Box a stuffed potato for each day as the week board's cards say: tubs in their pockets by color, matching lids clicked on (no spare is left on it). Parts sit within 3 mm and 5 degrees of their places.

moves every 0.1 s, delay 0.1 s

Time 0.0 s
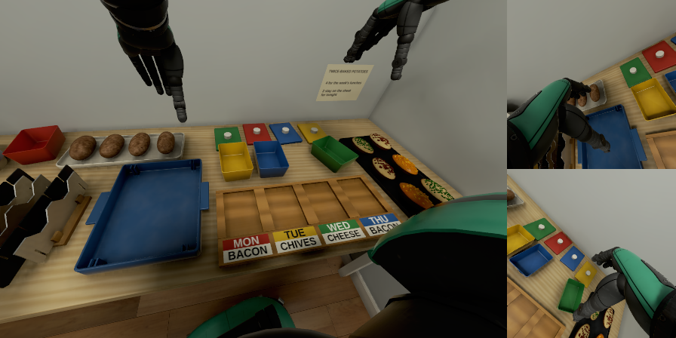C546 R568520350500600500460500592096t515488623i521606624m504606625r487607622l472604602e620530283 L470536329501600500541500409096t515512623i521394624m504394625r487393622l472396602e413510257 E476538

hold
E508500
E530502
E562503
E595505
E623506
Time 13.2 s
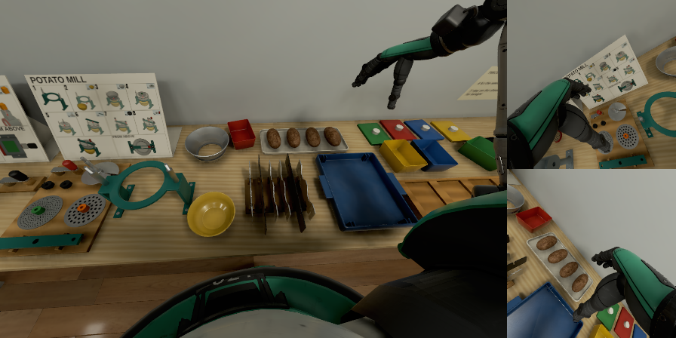C553 R585559360495600500456498590096t515488623i521606624m504606625r487607622l472604602e614564276 L385527312501600500521500402096t515512623i521394624m504394625r487393622l472396602e377527220 E488550

R453540542508471501500e464517527
R440540543511469500500e458514529
R429539542513468499500e454510530
R419534538516468497500e452504529
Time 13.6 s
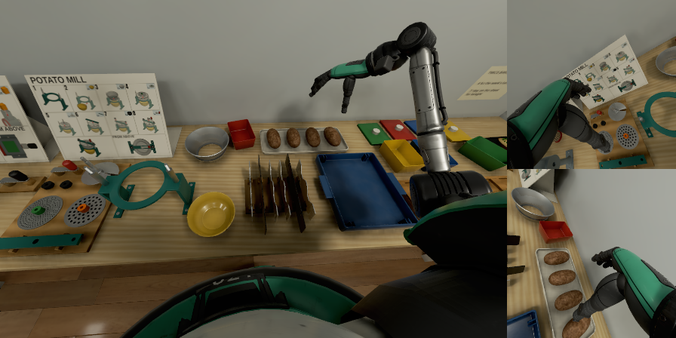C553 R563576378491599509422488561096t515488623i521606624m504606625r487607622l472604602e599571288 L385527312501600500521500402096t515512623i521394624m504394625r487393622l472396602e377527220 E488550

R413529532518468495500e451500527
R412521525519468494500
R415516518520470494500
R422510513520473494500
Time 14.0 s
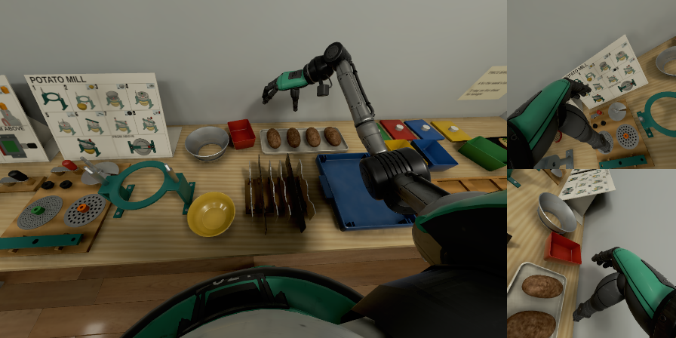C553 R521588393489594532401486508096t515488623i521606624m504606625r487607622l472604602e573569302 L385527312501600500521500402096t515512623i521394624m504394625r487393622l472396602e377527220 E488550

R432507508518477493500
R445503504516481494500
R458501502513485495500
R473500501509490497500
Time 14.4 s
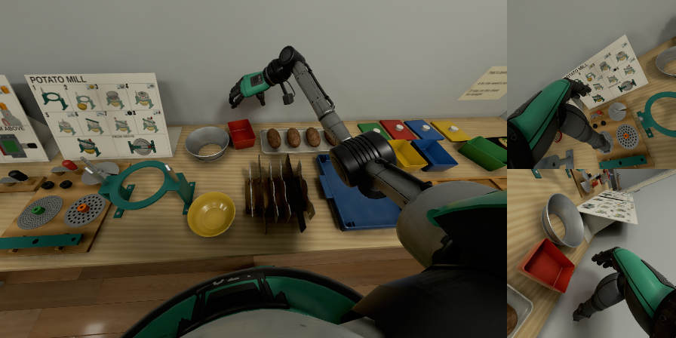C553 R498590396486587548402496479096t515488623i521606624m504606625r487607622l472604602e561565306 L385527312501600500521500402096t515512623i521394624m504394625r487393622l472396602e378527220 E488550

R486500500504495498500
hold
hold
R501499500
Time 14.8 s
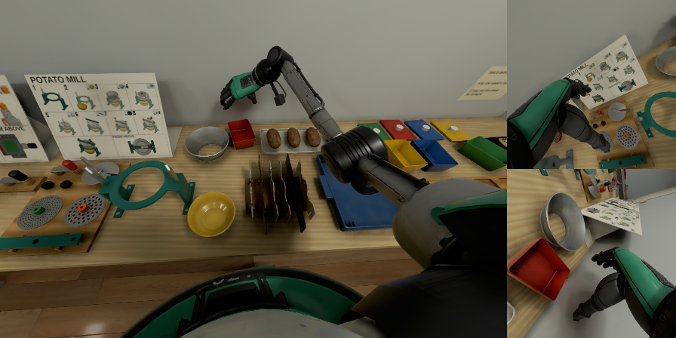C553 R493590396485584552404500472096t515488623i521606624m504606625r487607622l472604602e556563307 L385527312501600500521500402096t515512623i521394624m504394625r487393622l472396602e377527220 E488550

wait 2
Ri501500500r500495501
Rm501500500r500472499l501485506
Ri502500500m502500500r501440477l505454502
Rr502442452l507437477
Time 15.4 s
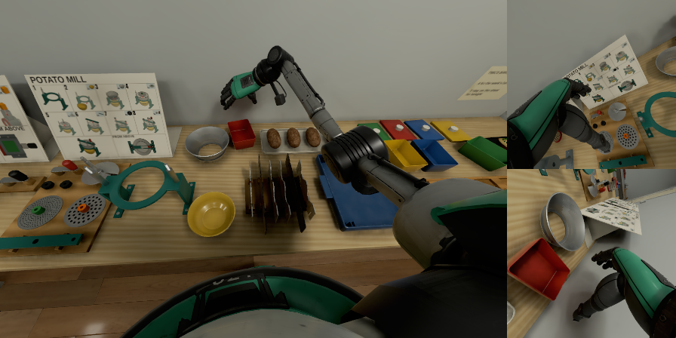C553 R493590396485584551404500472096t515488623i522605624m504606625r487597623l472601604e556563307 L385527312501600500521500402096t515512623i521394624m504394625r487393622l472396602e377527220 E488550

Rr505467448l506453454
Rr502492471l504482458
hold
Rr500500498l501500496
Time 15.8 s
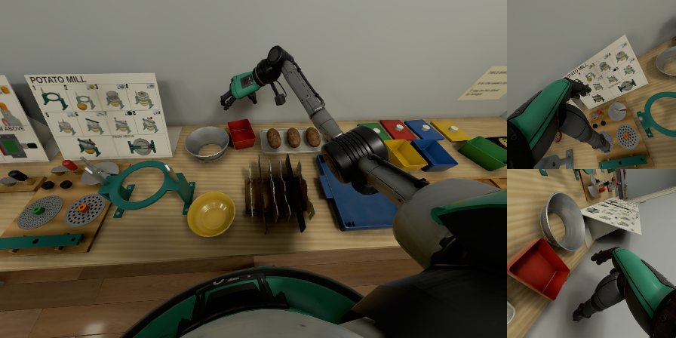C553 R493590396485584551404500472096t515488623i523606624m506606625r490540570l478538567e556563307 L385527312501600500521500402096t515512623i521394624m504394625r487393622l472396602e377527220 E488550

R500503500r500501496l501500497
R500511500r500500498l501500498
R500521500r500500498
R499530500501500501500
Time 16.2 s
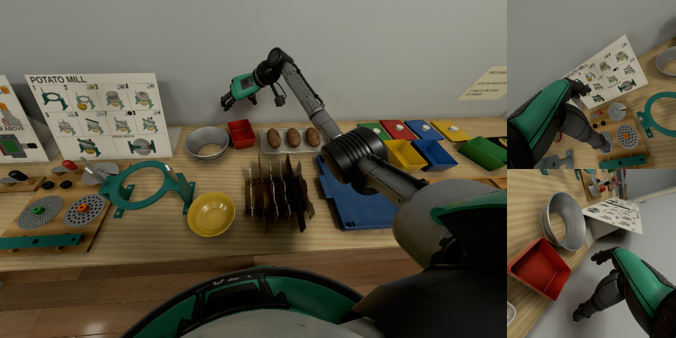C553 R493592396485584551404500472096t515488623i523606624m506606625r490540567l479538560e556563307 L385526312501600500521500402096t515512623i521394624m504394625r487393622l472396602e377527220 E488550

R499533500l500501500
R500528500
R500520501
R500509500
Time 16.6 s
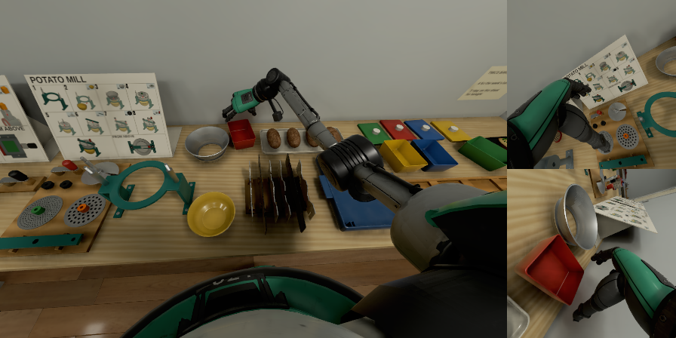C553 R493606396484584552404499472096t515488623i523606624m506606625r490540566l479539560e555567304 L385527312501600500521500402096t515512623i521394624m504394625r487393622l472396602e377527220 E488550

hold
hold
hold
R499507498499500500500
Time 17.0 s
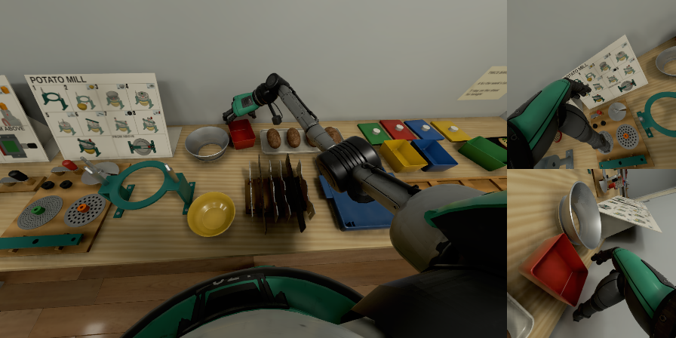C553 R492607396484584552404499472096t515488623i523606624m506606625r490540566l479539560e555567304 L385526312501600500521500402096t515512623i521394624m504394625r487393622l472396602e377527220 E488550

R498514497498500500500
R498519497
R498520498499500500500
R499517499
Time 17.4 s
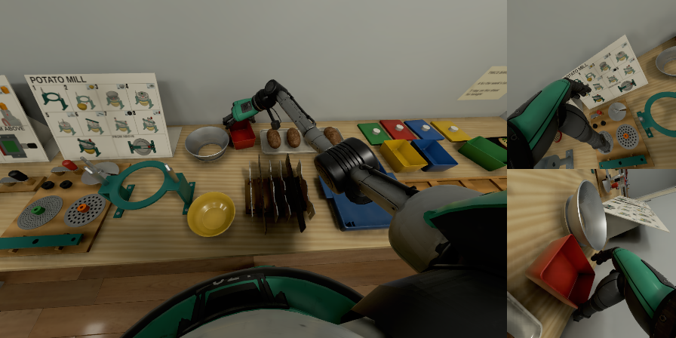C553 R492613395484585550404499472096t515488623i523606624m506606625r490540566l479539560e553568304 L385527312501600500521500402096t515512623i521394624m504394625r487393622l472396602e377527220 E488550

R500511500
R501506500
Ri501500500
hold
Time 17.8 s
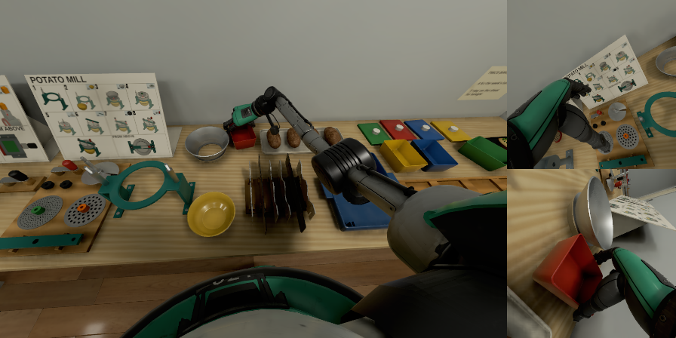C553 R492618395484585550404499472096t515488623i523606624m506606625r490540566l479539560e552568304 L385527312501600500521500402096t515512623i521394624m504394625r487393622l472396602e377527220 E488550

hold
Ri500496501m500495500
hold
Rm500495500
Rm500495500
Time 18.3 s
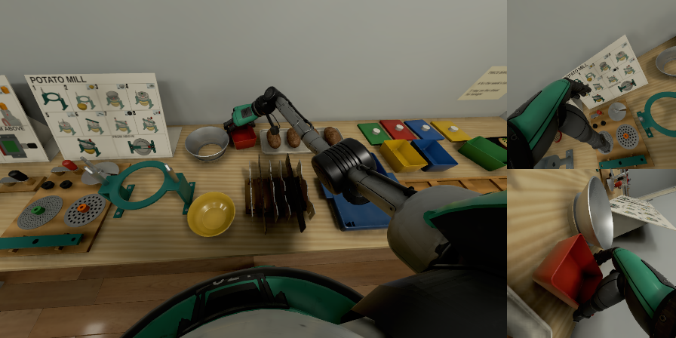C553 R492618395484585550404499472096t515487623i524604625m506603625r490540566l479539560e552568304 L385527312501600500521500402096t515512623i521394624m504394625r487393622l472396602e377527220 E488550

Rm500495500
Rm500495500
Rt500505501i500496501m500499500
Rt500511503i500493501m500497500r500500498l500500498
Rt500516504i500492502m500494500r500500497
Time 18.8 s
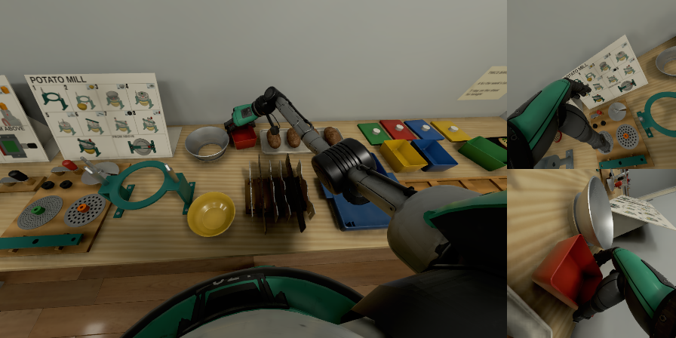C553 R492618395484585550404499472096t515488623i524601625m506598625r490540566l479539560e552568304 L385527312501600500521500402096t515512623i521394624m504394625r487393622l472396602e377527220 E488550

Rt500515504i500493502m500493501r500500497l501500497
Rt501518504i500490501m500489500r500500497
Rr500500497l501500498
R500498500r500500497l500500498
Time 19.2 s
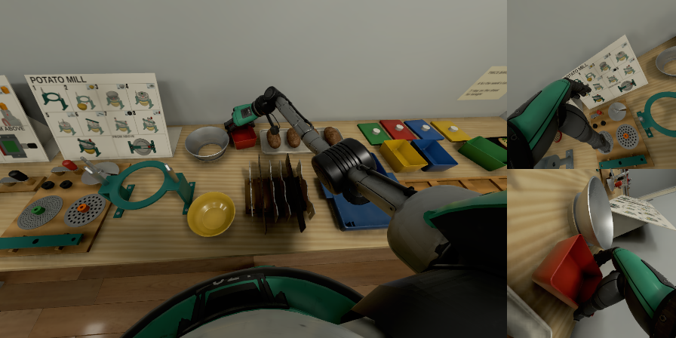C553 R492618395484585550404499472094t514489623i524598625m506598625r490540562l479539556e552568304 L385526312501600500521500402096t515512623i521394624m504394625r487393622l472396602e377527220 E488550

R500494500t501518504i499493501r500500497l500500498
R500487500
R500479499r500501497l500501498
R500470499e509495504
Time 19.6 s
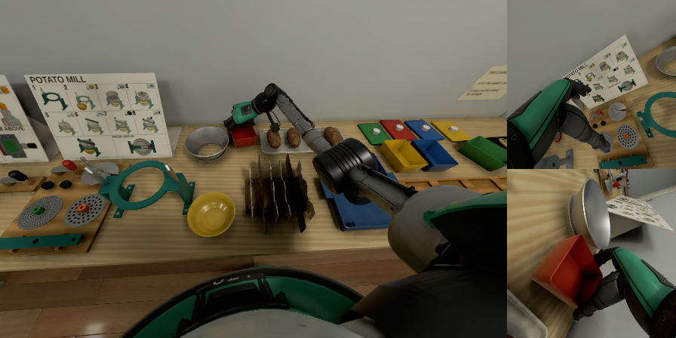C553 R492613395484585550404499472094t515489623i523598625m506598625r491540559l479540554e553568304 L385527312501600500521500402096t515512623i521394624m504394625r487393622l472396602e377527220 E488550

R500461500
R500453500t499518504r499501498l500501498
R500450499
R499456490
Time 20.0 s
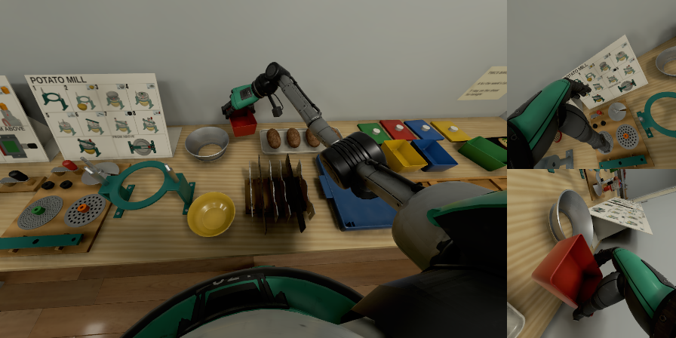C553 R492597395484585550404499472094t515489623i523598625m506598625r490541557l479541552e556566306 L385527312501600500521500402096t515512623i521394624m504394625r487393622l472396602e377527220 E488550

R499470472500501500500i500493501r500502499
R499485457499502500500
R500494449499503500500
R499499447500503500500
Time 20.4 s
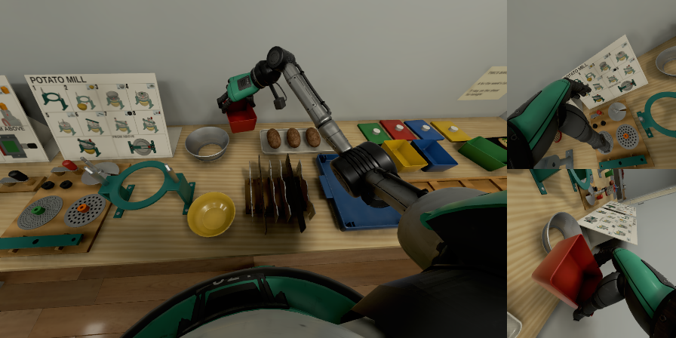C553 R492585382486585551403499474094t515489623i523598625m506598625r490543556l478541551e563570303 L385527312501600500521500402096t515512623i521394624m504394625r487393622l472396602e377527220 E488550

R499501447500503500500
R499501447499503500500
R499501447499503500500
R498501447499502499500
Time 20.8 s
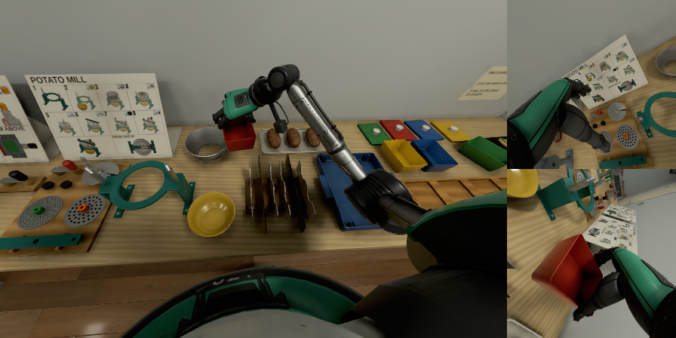C553 R491585357489585552402499480094t515489623i523598625m506598625r490543556l478541551e574582290 L385527312501600500521500402096t515512623i521394624m504394625r487393622l472396602e377527220 E488550

R499501447499502499500
R499501447499503500500e510515477
R499501447499503500500e507514477
R499500447499503500500e507512479
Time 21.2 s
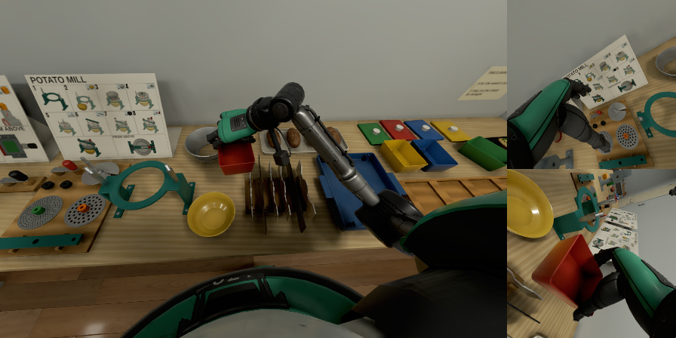C553 R491585334491585552401500484094t515489623i523598625m506598625r490543556l478541551e579588281 L385527312501600500521500402096t515512623i521394624m504394625r487393622l472396602e377527220 E488550

R499500448499503500500e506510480
R499501451499503500500
R500503457500503500500
R500508468
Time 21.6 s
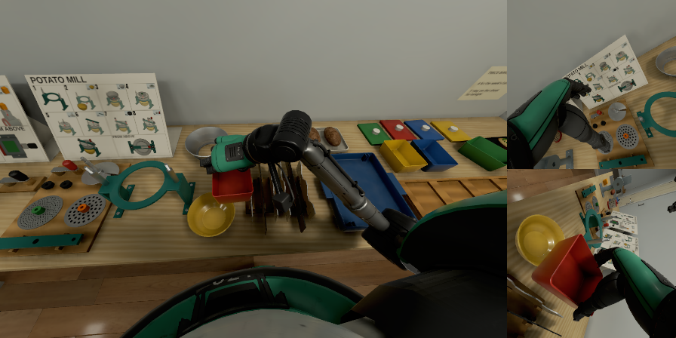C553 R491585315493585552401499489094t515489623i523598625m506598625r490543556l478541551e581591274 L385527312501600500521500402096t515512623i521394624m504394625r487393622l472396602e377527220 E488550

R499513483499501499500
R499512494
R500507499
hold
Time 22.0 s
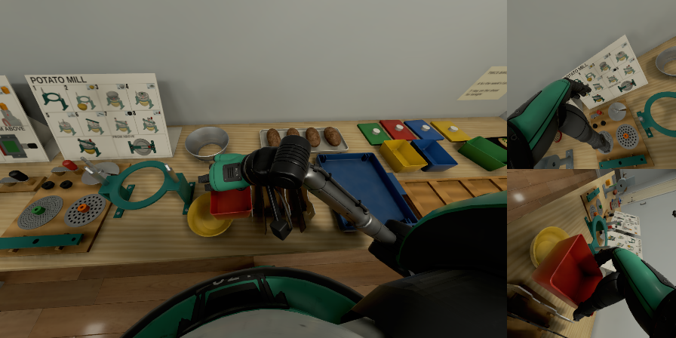C553 R491590308495585552400500490094t515489623i523598625m506598625r490543556l478541551e584593269 L385527312501600500521500402096t515512623i521394624m504394625r487393622l472396602e377527220 E488550

Rt499517504
hold
R500497500e502496502 L500497499
R500490500e508484508 L500490499e500496502
R500482499e512471511 L501481499e501490505
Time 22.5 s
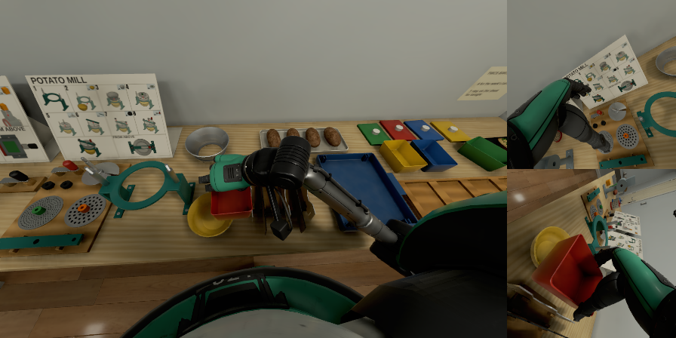C553 R491590309495585552400500490094t515489623i523598625m506598625r490543556l478541551e585592270 L385526312501600500521500402096t515512623i521394624m504394625r487393622l472396602e377527221 E488550

R500476499e512464512 L501476500e501485506
R500473500e510463512 L500473500e502484508
R501474500e508465510 L500474500e502485508
R500477500e508468506 L500479501e502485506
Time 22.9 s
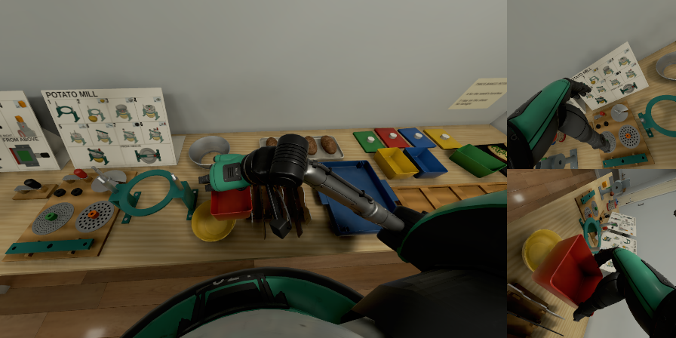C551 R490589311495585552400500490094t515489623i523598625m506598625r490543556l478541551e588589277 L385525314501600500521500402096t515512623i521394624m504394625r487393622l472396602e377532226 E488550

R500481500e509469504 L500482501e501485503
R500487500e510470502 L500487501e501487500
Re508481502 Le501496501
L500500500
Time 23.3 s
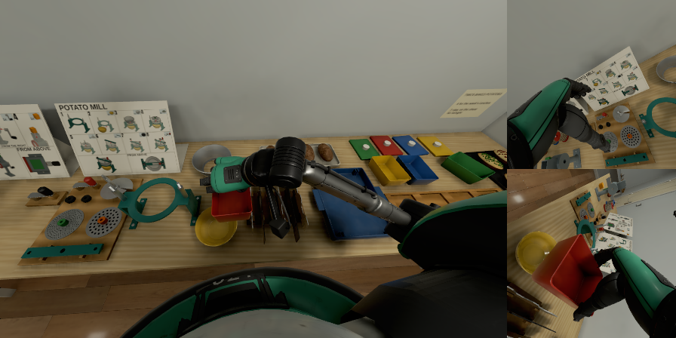C551 R490592312495585552401500490094t515489623i523598625m506598625r490543556l478541551e591585280 L384528316501600500521500402096t515512623i521394624m504394625r487393622l472396602e378535229 E488550

hold
hold
hold
Rt501517504i500493502
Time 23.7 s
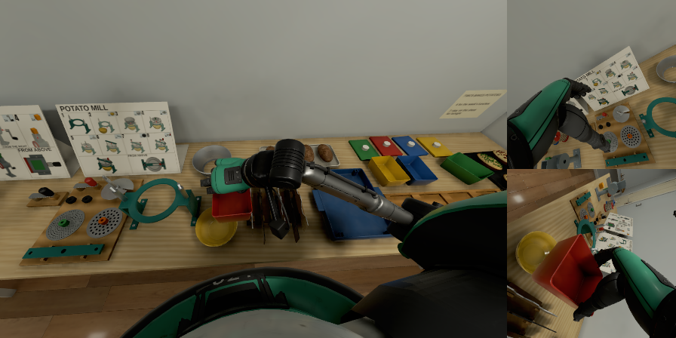C551 R490592312495585552401500490094t515489623i523598625m506598625r490543556l478541551e592584281 L384528316501600500521500402096t515512623i521394624m504394625r487393622l472396602e378535229 E488550

B500498500
B499493500
B498488500
B498484499
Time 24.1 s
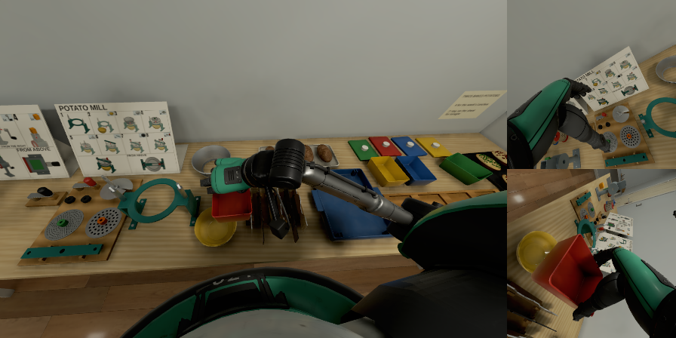C551 R490592312495585552401500490094t515489623i524598625m506598625r490543556l478541551e592584281 L384529316501600500521500402096t515512623i521394624m504394625r487393622l472396602e378535229 E488550

B498479499
B497474499
B496470499
B495466498
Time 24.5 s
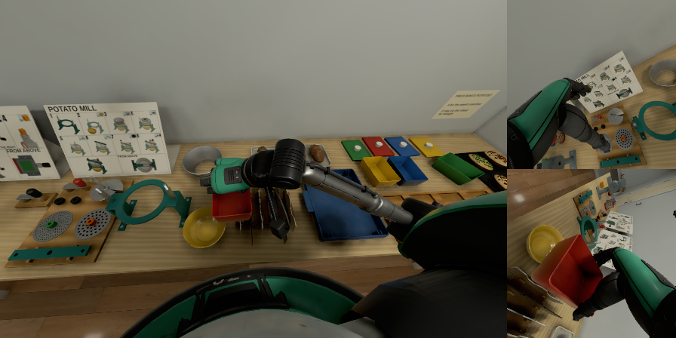C551 R490592312495585552401500490094t515489623i524598625m506598625r490543556l478541551e591584281 L384528316501600500521500402096t515512623i521394624m504394625r487393622l472396602e377535229 E488550

B495462498
B495458498
Rt499516504i500492501 B495455499
B494452498
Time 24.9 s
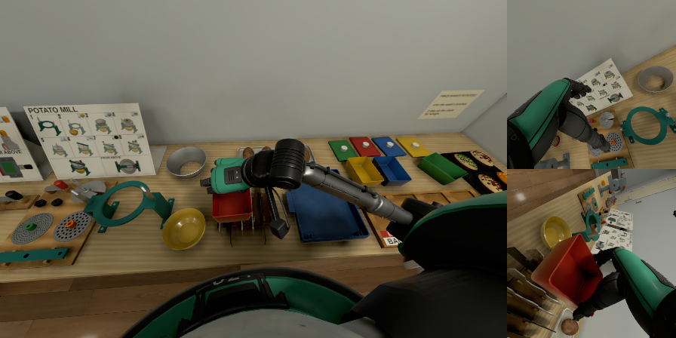C551 R490592312495585552401500490094t515489623i524598625m506597625r490543556l478541551e592584281 L384528316501600500521500402096t515512623i521394624m504394625r487393622l472396602e378535229 E488550

B493449498
B493447498
B493445498
B493443497
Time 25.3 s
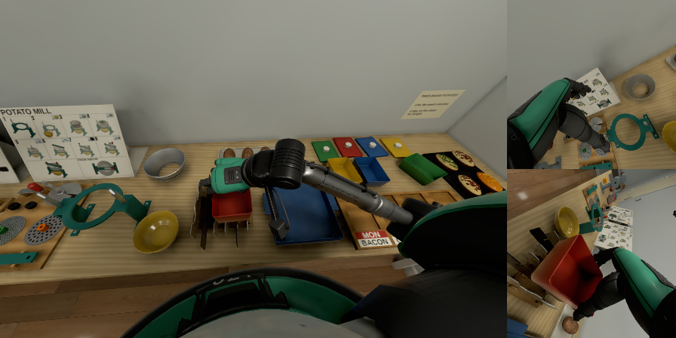C551 R490592312495585552401500490094t515488623i524597625m506597625r490543556l478541551e589584281 L384528316501600500521500402096t515512623i521394624m504394625r487393622l472396602e375535229 E488550

B493441497
B493441498
B492441498
B492440498
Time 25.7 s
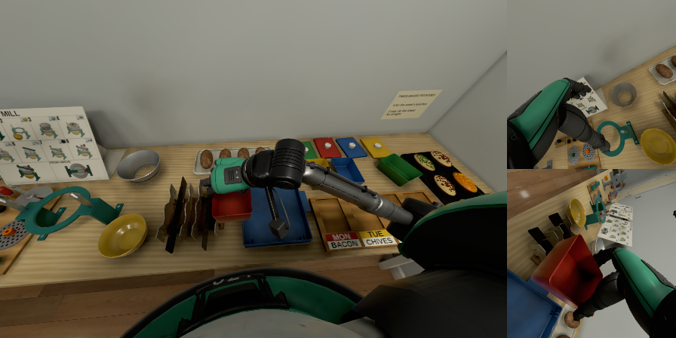C551 R490592312495585552401500490094t515488623i524597625m506597625r490543556l478541551e592584280 L384528316501600500521500402096t515512623i521394624m504394625r487393622l472396602e378535229 E488550

B492440497
B493442498
B493443498
B493444498
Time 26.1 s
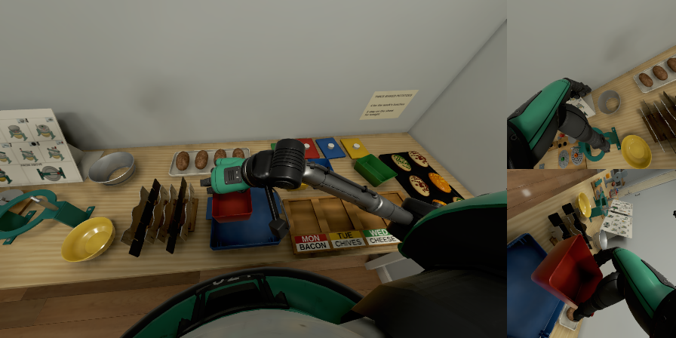C551 R490592312494585552401500490094t515488623i524597625m506597625r490543556l478541551e592584281 L384528316501600500521500402096t515512623i521394624m504394625r487393622l472396602e378535229 E488550

B493446497
B493448498
B494450498
B494453498
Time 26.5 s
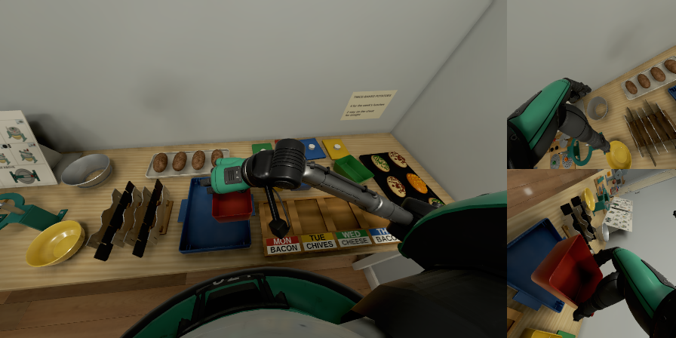C551 R490592312495585552401500490094t515488623i524597625m506597625r490543556l478541551e589584280 L384528316501600500521500402096t515512623i521394624m504394625r487393622l472396602e375535229 E488550

B494457498
B495461498
B496465499
B496468499
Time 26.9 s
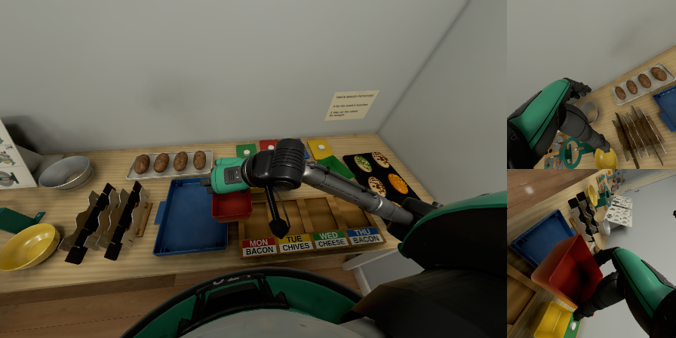C551 R490592312494585552401500490094t515488623i524597625m506597625r490543556l478541551e591584281 L384528316501600500521500402096t515512623i521394624m504394625r487393622l472396602e377535229 E488550

B496472499
B497477499
B498482499
B498486499
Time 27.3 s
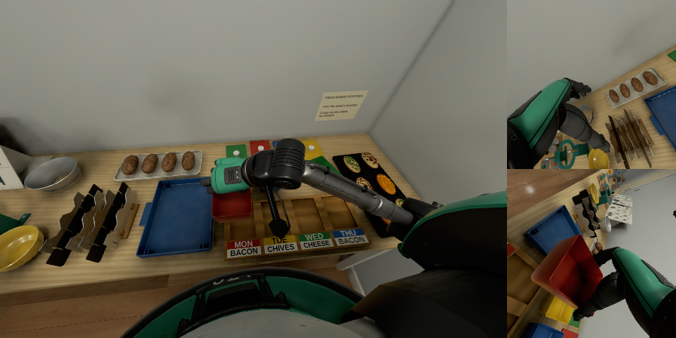C551 R490592312494585552401500490094t515488623i524597625m506597625r490543556l478541551e590584281 L384528316501600500521500402096t515512623i521394624m504394625r487393622l472396602e376535229 E488550

B499491500
hold
hold
hold
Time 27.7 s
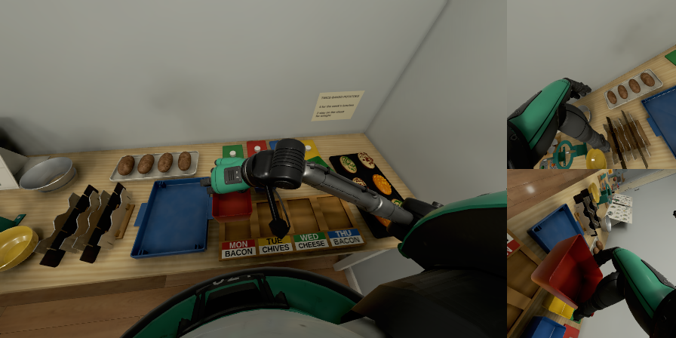C551 R490592312494585552401500490094t515488623i524597625m506597625r490543556l478541551e591584281 L384528316501600500521500402096t515512623i521394624m504394625r487393622l472396602e377535229 E488550

hold
hold
hold
R501508500
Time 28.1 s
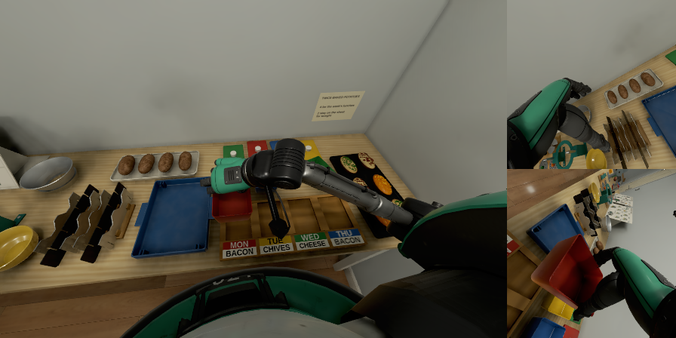C551 R490592312495585552401500490094t515488623i524597625m506597625r490543556l478541551e592584281 L384528316501600500521500402096t515512623i521394624m504394625r487393622l472396602e378535229 E488550

R500518500
R500529501
R501537502500501500500
R501545503
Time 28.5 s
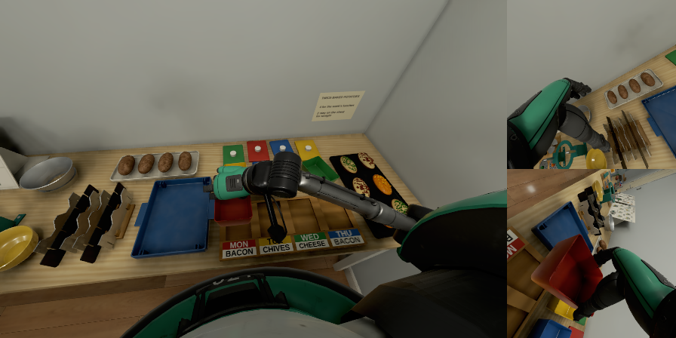C551 R490604313495585552400500491094t515488623i524597625m506597625r490543556l478541551e595585276 L384528316501600500521500402096t515512623i521394624m504394625r487393622l472396602e378535229 E488550

R501550503500501500500
R502548503500501500500
R502542503500501501500
R501532502
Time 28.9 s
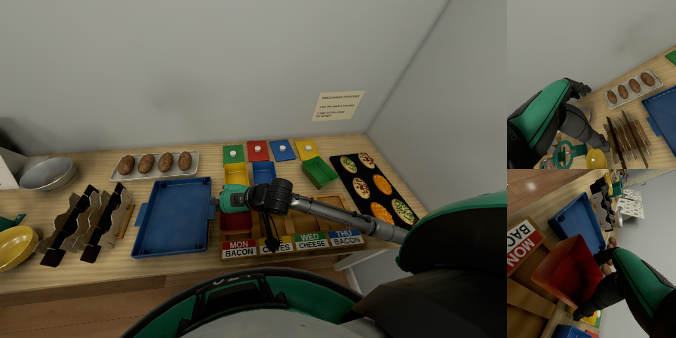C551 R491624314496585552400500492094t515488623i524597625m506597625r490543556l478541551e597587269 L384528316501600500521500402096t515512623i521394624m504394625r487393622l472396602e378535229 E488550

R500522501
R500511500
hold
hold
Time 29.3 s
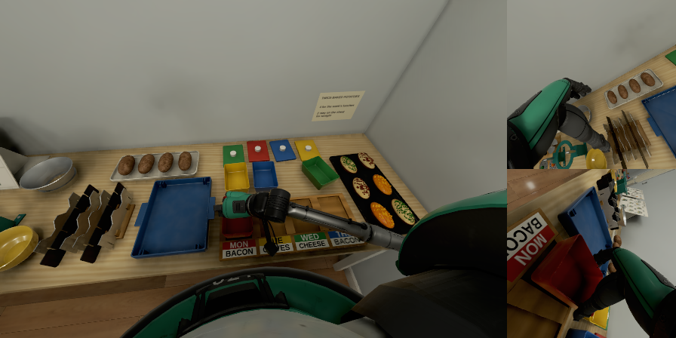C551 R491630314495585552400500492094t515488623i524597625m506597625r490543556l478541551e597588268 L384528316501600500521500402096t515512623i521394624m504394625r487393622l472396602e378535229 E488550

hold
Rt501516504i500494501
hold
hold
R500499500
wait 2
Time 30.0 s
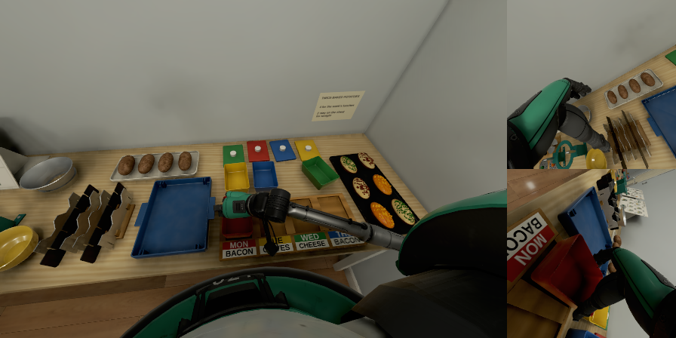C551 R491630315495585552400500492094t516488623i524598625m506597625r490543556l478541551e597588268 L384528316501600500521500402096t515512623i521394624m504394625r487393622l472396602e378535229 E488550

R500501500
R500502500499499500500
R500505500499498500500t499516503
R500507500
R501507500
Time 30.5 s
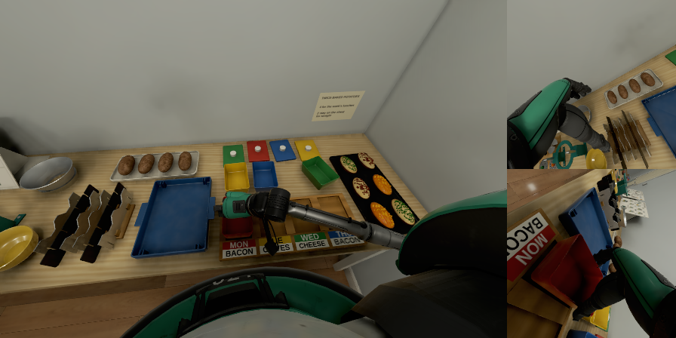C551 R491632315494586551400499490094t516489623i524598625m506597625r490543556l478541551e597588268 L384528316501600500521500402096t515512623i521394624m504394625r487393622l472396602e378535229 E488550

R500506499
R500505500
R500504500
R500503500
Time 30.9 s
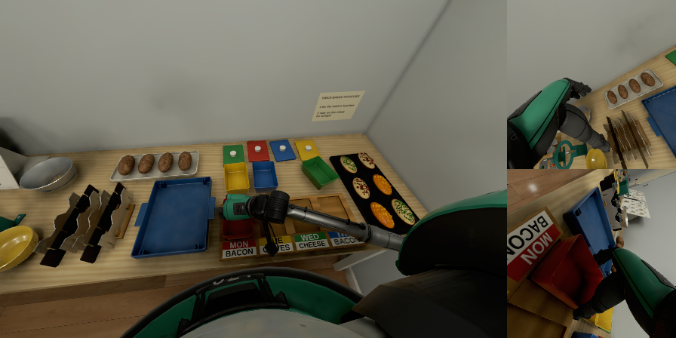C551 R491634315494586551400499490093t515490623i524597625m506597625r490543556l478541551e597588268 L384528316501600500521500402096t515512623i521394624m504394625r487393622l472396602e378535229 E488550

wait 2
Rt499511503i500495501m500493501
Rt500504501i500498500m500497500
Rt501500500i500501500m500501500
Rt501500500i500502500m500501500
Rt500499500i500502500m500502500
Rt500499500i500502500m500502500
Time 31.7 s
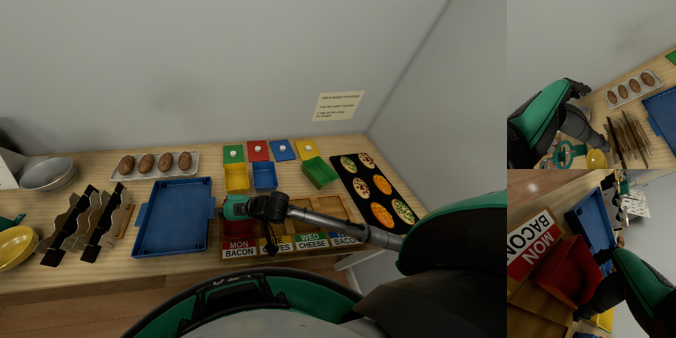C551 R491635315494586551400500490096t515486622i524600625m506599625r490543556l478541551e597588267 L384528316501600500521500402096t515512623i521394624m504394625r487393622l472396602e378535229 E488550

Rt500498499i500503500m500507500r500499501l500499501
Rt500499500i500504500m500506500r500499502l500499504
Rt500501500i500504499r500498506l500499503
Rt500502501i500501500r500499504l501499506
Rt500503501r500497504
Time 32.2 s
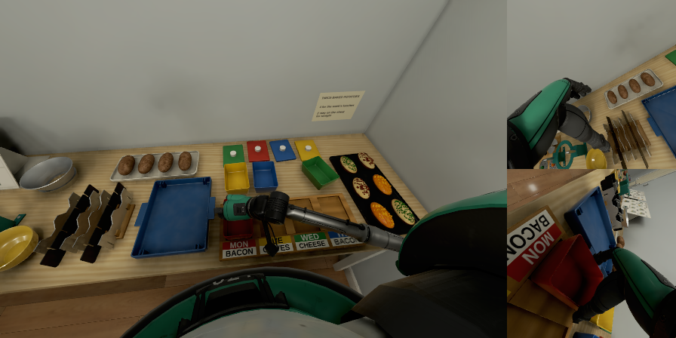C551 R491635315494586551400499490096t515486622i524605624m506605625r490541560l478540554e597588267 L384528316501600500521500402096t515512623i521394624m504394625r487393622l472396602e378535229 E488550

Rt500503501i499500500r500498503l501499504
Rt500504501r500499503l500500502
Rl500500501
Rt500503501
Rt500503501r500501501
Rr500501501
Rr500501501
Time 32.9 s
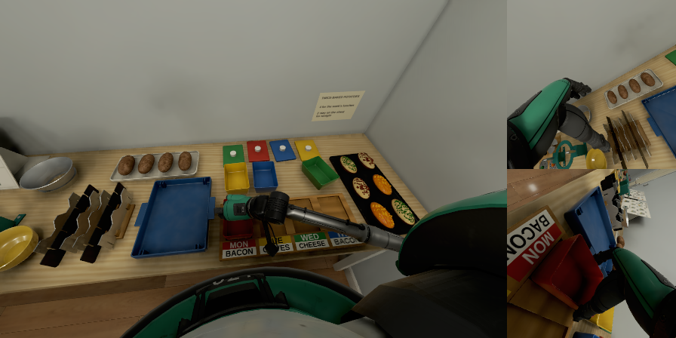C551 R491635315495586551400500490096t515488623i523606624m506605625r490540565l479539559e597588267 L384528316501600500521500402096t515512623i521394624m504394625r487393622l472396602e378535229 E488550

Rr500500501
Rt500504501i500498501
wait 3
Rt501503500i501498501
hold
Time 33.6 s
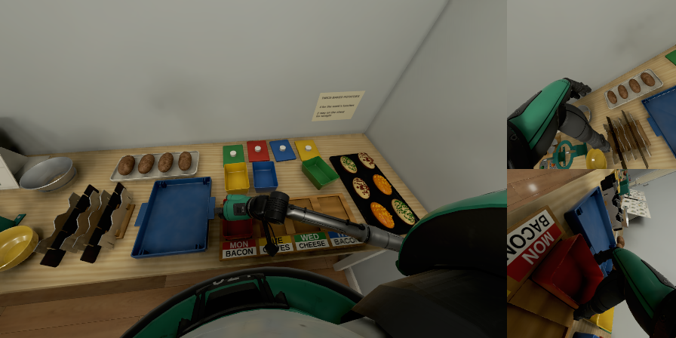C551 R491635315495586551400500490096t515489623i523606624m506605625r490540566l479539559e597588267 L384528316501600500521500402096t515512623i521394624m504394625r487393622l472396602e378535229 E488550

Rt501503500
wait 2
Ri500497501
hold
Ri499497501
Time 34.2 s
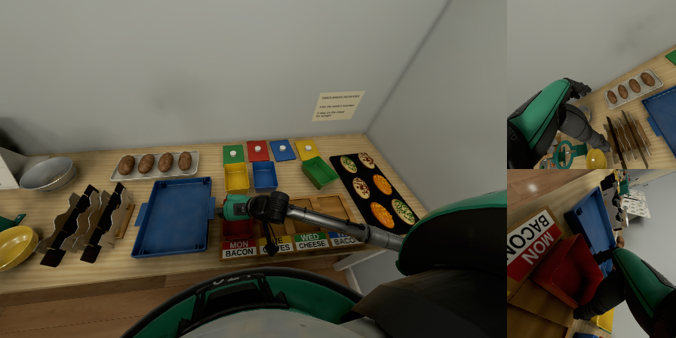C551 R490635315494586551400499490096t516490623i524605625m506605625r490540566l479539559e597588267 L384528316501600500521500402096t515512623i521394624m504394625r487393622l472396602e378535229 E488550

hold
Rt499503501
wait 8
Ri501498501
hold
hold
hold
Ri500498501
hold
hold
hold
hold
R500498500i499497501
R500492500
